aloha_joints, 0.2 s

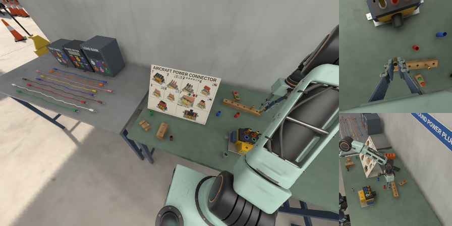R joints 15 41 -14 79 11 61 -30, 565 -229 138, 1 0 -100, 0 100 0, 13. Torso joints 369. Base. Camera -11 160 656, 55 20 -81, 33 -94 0
[0.254, 0.712, -0.242, 1.376, 0.186, 1.072, -0.531, 0.10, 0.369, 0.000, 0.000, 0.000]

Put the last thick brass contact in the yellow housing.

[0.229, 0.564, -0.254, 1.547, 0.161, 1.059, -0.530, 0.00, 0.369, 0.000, 0.000, 0.000]
